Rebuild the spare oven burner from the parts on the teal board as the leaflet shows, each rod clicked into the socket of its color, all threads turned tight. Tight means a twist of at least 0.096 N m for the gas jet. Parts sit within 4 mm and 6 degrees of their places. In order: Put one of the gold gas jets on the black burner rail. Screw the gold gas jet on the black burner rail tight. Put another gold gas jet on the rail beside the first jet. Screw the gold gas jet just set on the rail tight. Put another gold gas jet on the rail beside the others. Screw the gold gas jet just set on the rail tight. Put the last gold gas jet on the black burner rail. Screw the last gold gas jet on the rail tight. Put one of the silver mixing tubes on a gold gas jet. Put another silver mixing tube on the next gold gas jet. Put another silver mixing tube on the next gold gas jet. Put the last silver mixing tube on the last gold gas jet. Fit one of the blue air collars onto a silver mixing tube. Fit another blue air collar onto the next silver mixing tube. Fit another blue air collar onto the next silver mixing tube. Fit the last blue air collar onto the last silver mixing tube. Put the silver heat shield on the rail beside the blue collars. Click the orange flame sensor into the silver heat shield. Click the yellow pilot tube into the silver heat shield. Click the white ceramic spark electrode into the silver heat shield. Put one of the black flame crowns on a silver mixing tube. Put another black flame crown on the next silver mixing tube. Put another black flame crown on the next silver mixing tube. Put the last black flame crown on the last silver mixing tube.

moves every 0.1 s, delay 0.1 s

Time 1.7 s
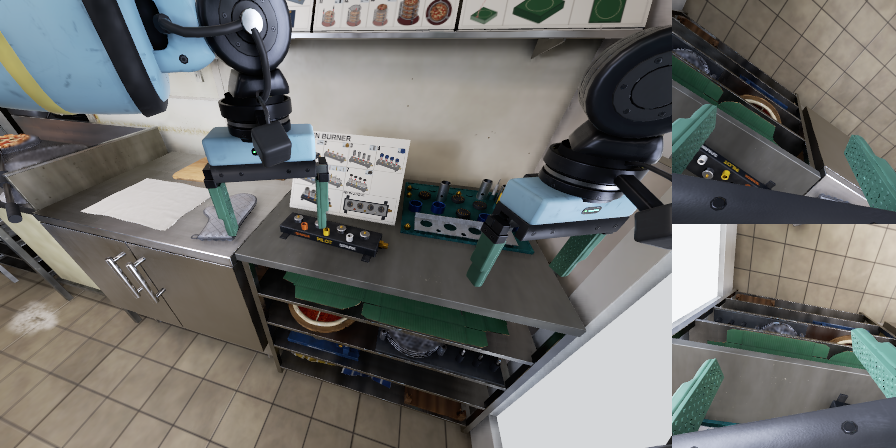C537 R562562300501600500401501487110e621493254 L483555316500600501401500487110e416504276 E492537

hold
B502498503
B507494511
B515489521
B523484532
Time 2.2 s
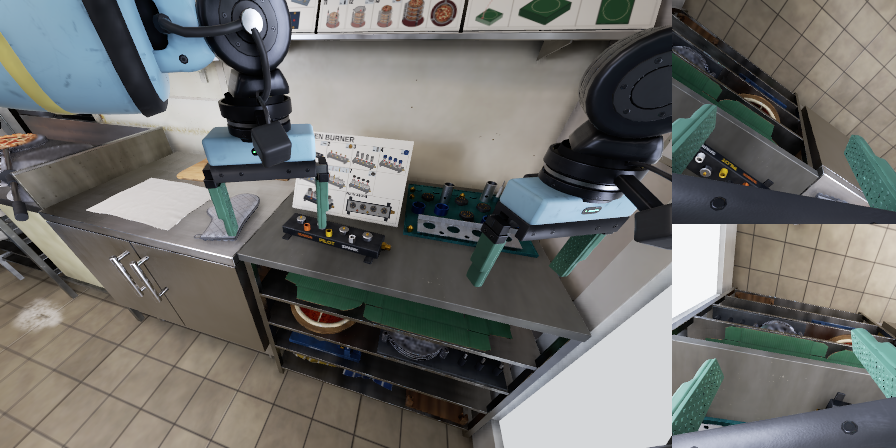C537 R562562301501600501401501487110e621493255 L483554316500600501401500487110e417504277 E492537

B530479541
B536475550
B541472556
B544470561
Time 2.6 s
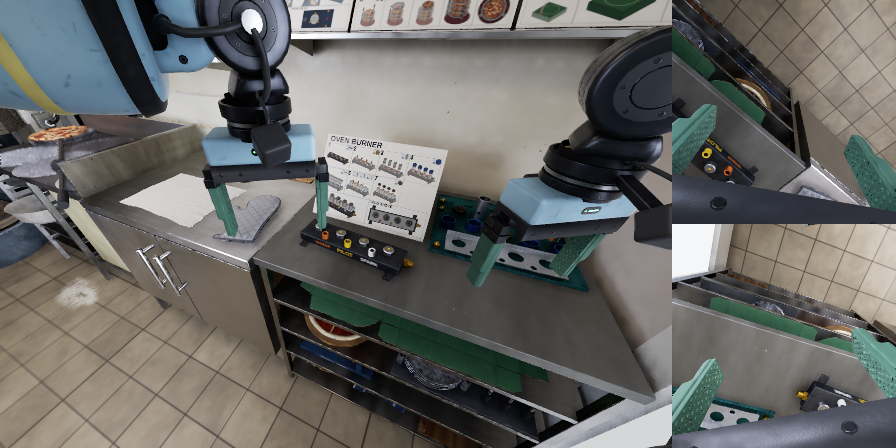C537 R562562300501600501401501487110e621493254 L482554316500600501401500487110e416504276 E492537

B546468565
B548468567
B548468567
B547468565
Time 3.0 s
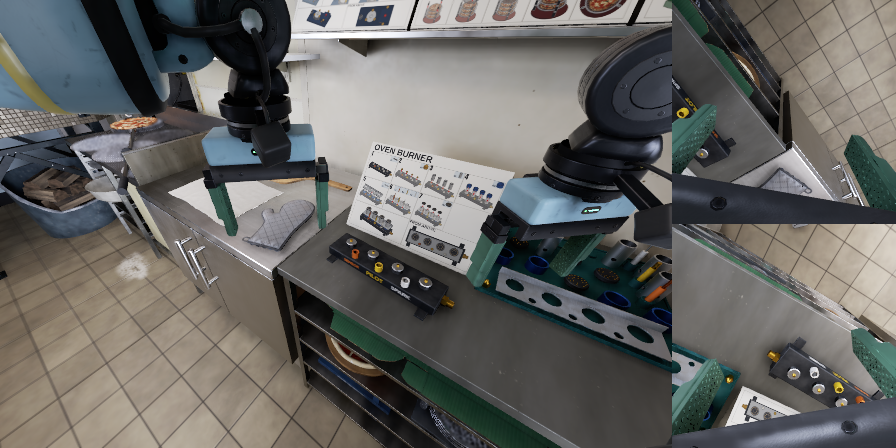C537 R561562300501600500401501487110e620493254 L482555316500600501401500487110e416504276 E492537

B545470562
B541472556
B535475550
B529479542
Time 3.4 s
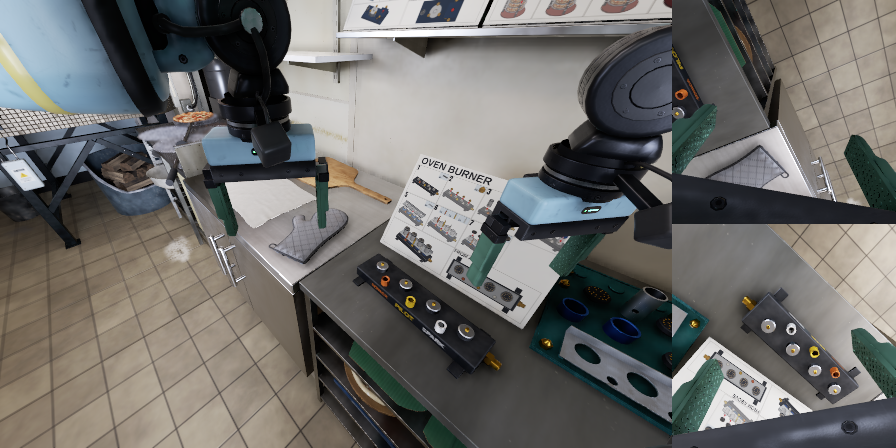C537 R561562300501600500401501487110e620493253 L482555315500600500401500487110e416504275 E492537

B523484532
B516489522
B508494512
hold
